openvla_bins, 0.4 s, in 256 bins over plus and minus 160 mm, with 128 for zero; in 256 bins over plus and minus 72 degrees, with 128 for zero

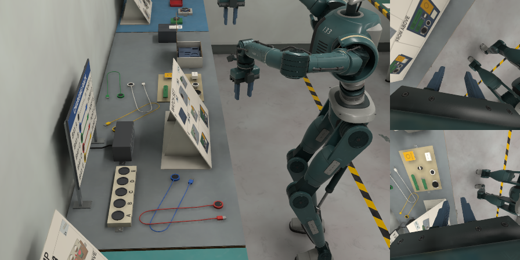R 153 -474 2032, -1 84 55, 99 -7 12, 28. L 196 -142 1888, -1 83 56, 90 -24 37, 48. Base. Camera 1951, 0 -83 -56

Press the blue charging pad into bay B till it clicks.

128 128 128 128 128 128 64 128 128 128 128 128 128 111 130 143 127
